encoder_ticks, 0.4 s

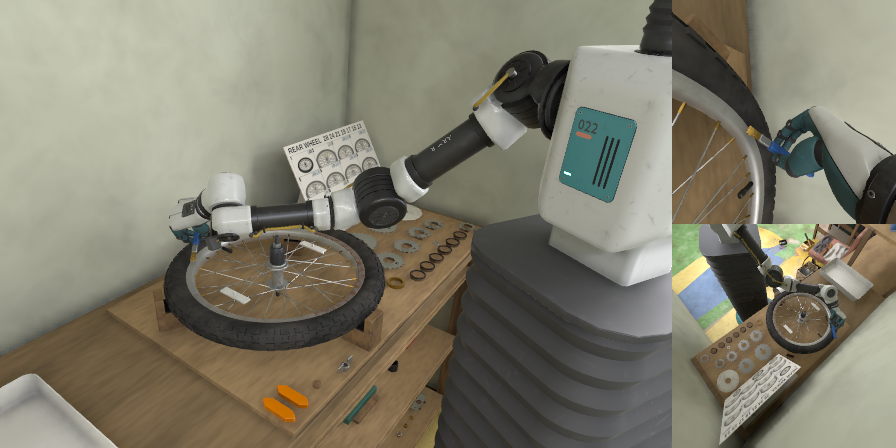R joints 30 30 51 -18 -53 9, 499 -645 930, -26 -57 -78, 91 -41 0, 9, tips 16 33 124, 25 56 125, 6 57 125, -10 43 56, -22 42 51. Torso joints 444. Base. Camera 645 387 1477, -40 -80 -45, -90 43 4
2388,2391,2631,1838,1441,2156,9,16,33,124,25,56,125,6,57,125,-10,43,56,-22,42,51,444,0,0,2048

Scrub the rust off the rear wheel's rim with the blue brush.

2367,2381,2680,1879,1467,2078,0,20,57,115,21,43,120,5,47,120,-10,43,56,-21,41,52,444,0,0,2048
